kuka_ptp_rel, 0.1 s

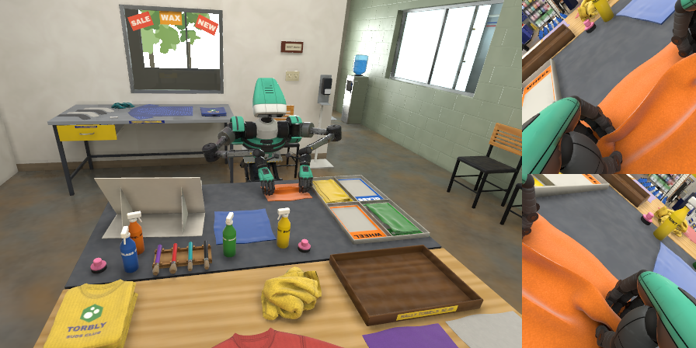R joints 87 41 -69 103 49 -72 52, 620 -84 16, 4 8 -100, 99 16 5, 23, tips 16 31 123, 21 68 125, 4 71 125, -12 68 121, -28 70 110. L joints 117 45 -105 105 63 -55 63, 614 101 16, 3 -8 -100, -99 16 -4, 24, tips 16 -32 123, 21 -68 125, 4 -74 125, -13 -69 122, -28 -71 109. Torso joints 134. Base. Camera 2095 -459 806, -89 19 -41, 20 98 4

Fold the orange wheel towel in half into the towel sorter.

R: GRIP(34.8)
R: SET_thumb({thumb_x -0.2, thumb_y -2.6, thumb_z 0.4})
L: GRIP(34.6)
L: SET_thumb({thumb_x -0.4, thumb_y 2.2, thumb_z 0.4})
